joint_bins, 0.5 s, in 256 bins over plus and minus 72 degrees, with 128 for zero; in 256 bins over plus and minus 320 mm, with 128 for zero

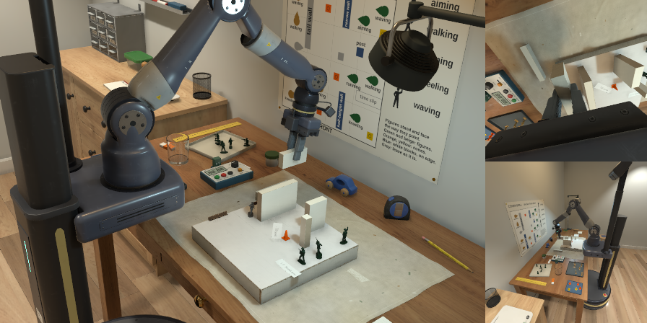R joints 14 49 78 -3 65 -11, 504 -125 188, -21 0 -98, -2 -100 1, 19. Torso joints 566. Base. Camera -451 -1126 861, 54 71 -45, 80 -60 2

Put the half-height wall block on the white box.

152 112 160 122 111 110 36 128 128 128 128
